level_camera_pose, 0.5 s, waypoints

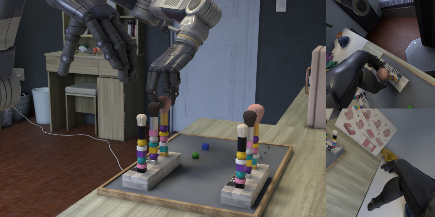R -101 100 704, 0 100 0, 92 0 -38, 96, tips 15 -12 123, 21 106 124, 4 106 125, -13 107 122, -28 104 102. L 4 224 1074, 0 100 0, 73 0 68, 26, tips 15 -25 124, 23 -66 126, 6 -65 125, -10 -42 56, -22 -42 51. Base. Camera 1198, 0 22 98, 100 -1 0
R475525426500600500592500462096t500500500i500500500m500500500r500500500l500500500 L501556519500600500573500568026t500500500i500500500m500500500r500500500l500500500 B500500500

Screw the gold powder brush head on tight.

L501556518500600500594500534011t501487497i499508498m500504498l501501501
